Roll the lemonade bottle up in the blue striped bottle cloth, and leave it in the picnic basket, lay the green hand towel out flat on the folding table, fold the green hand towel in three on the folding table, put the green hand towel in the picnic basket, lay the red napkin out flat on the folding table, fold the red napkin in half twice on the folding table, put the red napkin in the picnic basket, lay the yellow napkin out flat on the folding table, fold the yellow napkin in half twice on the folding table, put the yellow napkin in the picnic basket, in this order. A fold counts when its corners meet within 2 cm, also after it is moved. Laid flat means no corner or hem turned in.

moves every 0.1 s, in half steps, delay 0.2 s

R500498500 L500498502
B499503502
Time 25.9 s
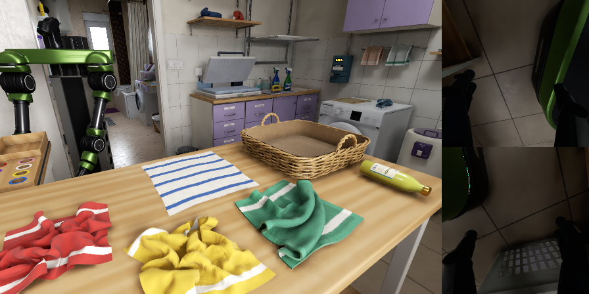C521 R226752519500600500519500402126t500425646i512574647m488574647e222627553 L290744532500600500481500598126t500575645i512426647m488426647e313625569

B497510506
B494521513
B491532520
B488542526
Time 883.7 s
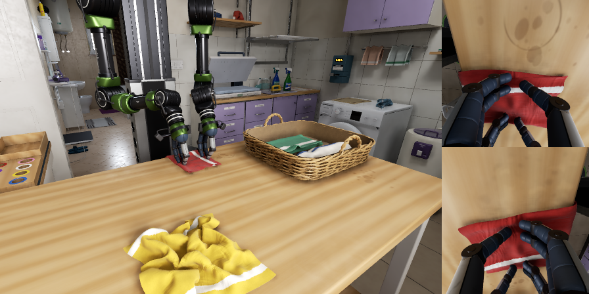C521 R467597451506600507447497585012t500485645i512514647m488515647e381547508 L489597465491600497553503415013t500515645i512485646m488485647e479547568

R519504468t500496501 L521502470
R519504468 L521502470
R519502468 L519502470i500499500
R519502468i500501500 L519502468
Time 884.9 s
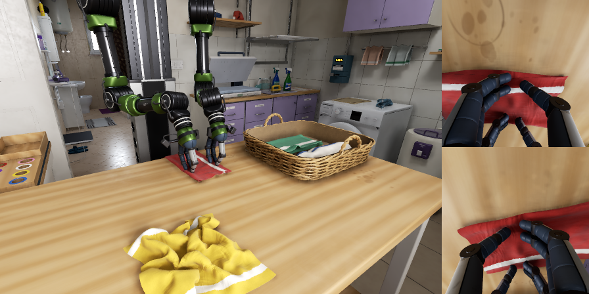C521 R476597437506600507447497585014t500484645i512515647m488515647e394546499 L498597451491600497553503415014t500516645i512485646m488485647e481546553

hold
hold
hold
Rt500498501
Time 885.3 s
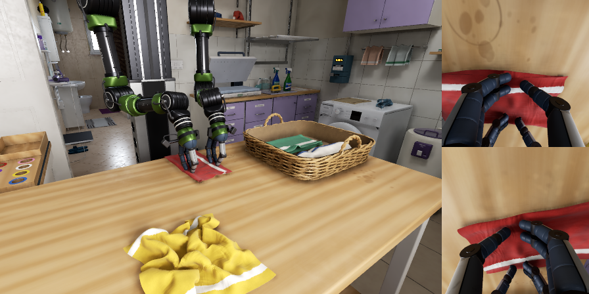C521 R476597436506600507447497585014t500483645i512515646m488515647e395546499 L498597450491600497553502415014t500516646i512485646m488485647e481546552

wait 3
L500502500
L502502498
R500502500 L503502495
L505502495
L505502495
R500502500 L505502495
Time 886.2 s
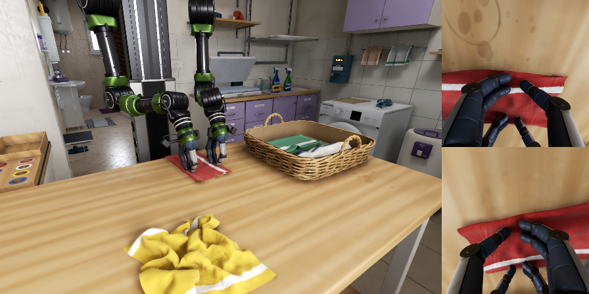C521 R476597436506600507447497585014t500484645i512515646m488515647e395546499 L498597450491600497553502415014t500516646i512485646m488485647e481546552

Ri500501501
R500502500 L502502498
hold
hold
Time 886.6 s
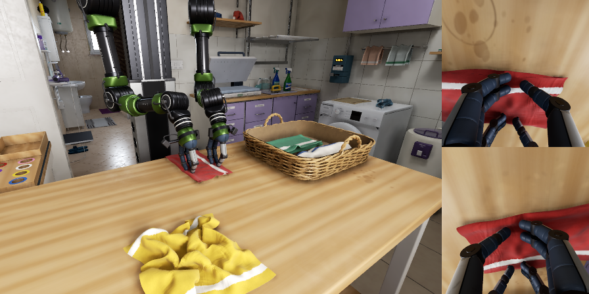C521 R476597436506600507447497585014t500484645i512515647m488515647e395546499 L499597449491600497553503415014t500516646i512485646m488485647e481546551

hold
R500494502t500499501 L500494502
R500486502 L500484502
R500478502i500500499 L500476502t500502500
R500472502t500501500 L498472500t500500499
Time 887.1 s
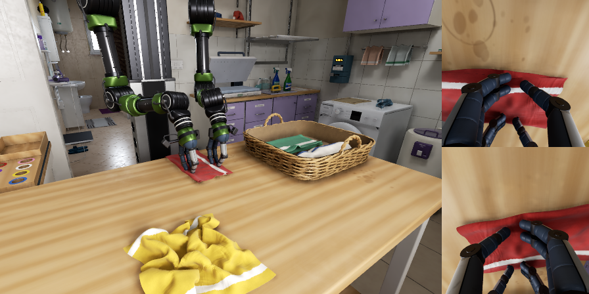C521 R476597436506600507447497585015t500483646i512515647m488515647e395546498 L499597449491600497553503415015t500517646i512485646m488485647e481546550

R498478502t500501499 L498478500t500498499
Rt500501499
Rt500501499
hold
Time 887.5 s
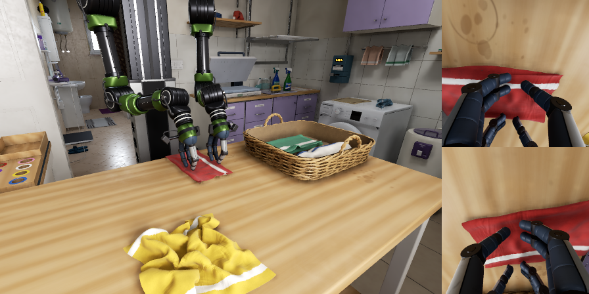C521 R477593436506600507447497585014t500483646i512515646m488515647e395546498 L499593449491600497553503415015t500517645i512485646m488485647e481546550

hold
L498498502
R498498502
R497492505495500497500t500491500i500509501m500509500 L497492507495500497500t500509500i500491500m500491500
R492482512490500491500t500483500i500517501m500517500 L492482512489500494500t500517500i500483500m500483500
R482470523484500487500t500476500i500524500m500524500 L484470523480500491500t500524500i500476500m500476500
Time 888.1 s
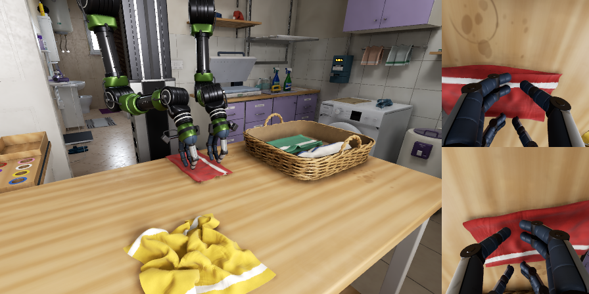C521 R477593436506600507447497585014t500484645i512515646m488515647e395546498 L499593449491600497553503415014t500516645i512485646m488485647e481546550

R470462537479500481500t500479500i500521500m500521500 L470462539476502488500t500520500i500479500m500479500
R456458554474500480500 L457458558473502486500t500513500
R448458565474498478500 L445456572471502486500
R441460575474498480500 L440460579469500487500
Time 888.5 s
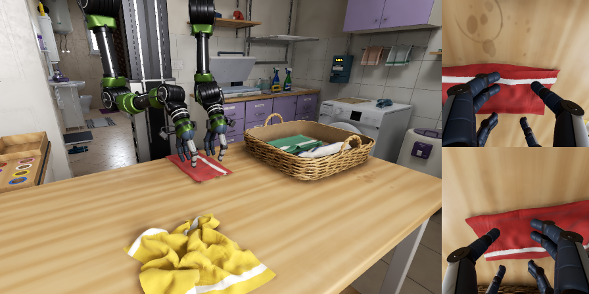C521 R475589438511599500447506585057t500462646i512536647m488536647e389547503 L498589451495599489553494415057t500538646i512464647m488464647e480546557

R438464579474498480500 L439464583469500487500
R438470579474500480500 L439470583469502487500
R443480574474500480500 L442478579471502486500
R447490570474500480500 L447490574471502485500
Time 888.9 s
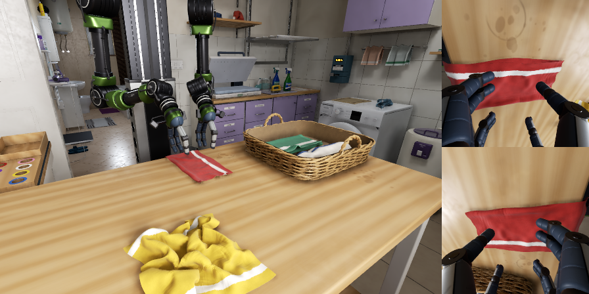C521 R466583449523596486448524582069t500456646i512542647m488542647e371545514 L489583462503596474552476418069t500544646i512457647m488458647e479546577

R452498567475498482500 L451498569473500484500
R454506564475498482500 L454506564473500484500
R458510562475498482500 L455510560473502484500
R457516560473500484500 L459516559473502484500
